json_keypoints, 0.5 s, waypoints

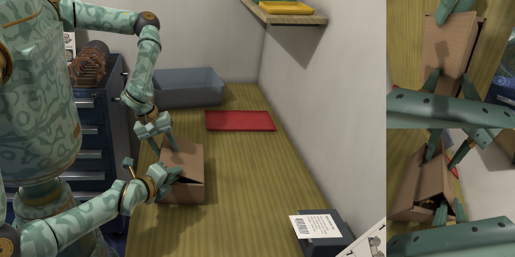R 430 -81 910, 65 72 -26, 37 0 93, 17. L 406 30 918, 40 -5 -91, -91 11 -40, 49. Base. Camera 391 -804 1507, 10 85 -52, 99 -10 3
{"right": {"points": [352.7, -167.5, 941.3, 423.4, -81.5, 892.8, 437.3, -81.5, 927.6]}, "left": {"points": [357.9, 35.8, 1027.9, 375.0, 33.8, 904.3, 437.2, 26.1, 932.1]}, "base": [0.0, 0.0, 0.000]}

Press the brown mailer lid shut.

{"right": {"points": [372.0, -233.9, 952.7, 437.8, -144.5, 898.5, 463.1, -150.5, 950.8]}, "left": {"points": [366.0, 29.1, 1018.4, 359.5, 30.2, 891.5, 439.2, 20.3, 914.9]}}
